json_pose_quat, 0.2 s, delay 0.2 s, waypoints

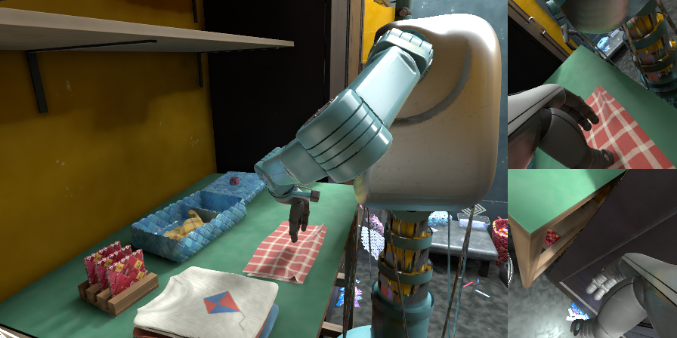R 140 -401 771, -34 0 -94, 94 0 -34, 42, tips 15 18 124, 21 75 126, 4 75 125. L 256 224 852, 0 -1 -100, 3 100 -1, 42, tips 15 -18 125, 21 -76 125, 4 -75 125. Base. Camera 44 973 1258, 38 -88 -30, -92 -38 -5
{"right": {"position": [0.140, -0.401, 0.771], "rotation": [0.123, -0.698, -0.695, 0.123], "gripper": 0.042, "thumb": [0.015, 0.018, 0.124], "index": [0.021, 0.075, 0.126], "middle": [0.004, 0.075, 0.125]}, "left": {"position": [0.256, 0.224, 0.852], "rotation": [0.002, 0.013, 1.000, -0.005], "gripper": 0.042, "thumb": [0.015, -0.018, 0.125], "index": [0.021, -0.076, 0.125], "middle": [0.004, -0.075, 0.125]}, "base": [0.000, 0.000, 0.000]}

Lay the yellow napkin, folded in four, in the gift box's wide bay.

{"right": {"position": [0.140, -0.400, 0.772], "rotation": [0.124, -0.700, -0.693, 0.120], "thumb": [0.016, 0.018, 0.124], "middle": [0.004, 0.076, 0.126]}, "left": {"position": [0.256, 0.225, 0.852], "rotation": [0.001, 0.012, 1.000, -0.005], "gripper": 0.043, "thumb": [0.015, -0.019, 0.124], "index": [0.021, -0.076, 0.126], "middle": [0.004, -0.075, 0.126]}, "base": [-0.001, 0.000, 0.000]}
